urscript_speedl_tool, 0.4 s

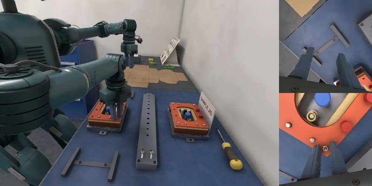R -76 333 478, 0 100 0, 71 0 70, 17. L -53 225 841, 0 100 0, 54 0 -84, 42. Base. Camera 1202, 2 43 90, 100 -4 0

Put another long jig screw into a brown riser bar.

speedl(in_tool([-0.003, -0.003, -0.023, 0.00, 0.00, -0.04]), a=5) # right
rq_move(222) # right
speedl(in_tool([0.000, 0.000, 0.000, 0.00, 0.00, 0.00]), a=5) # left
rq_move(158) # left
set_base([0.000, 0.000, 0.000])
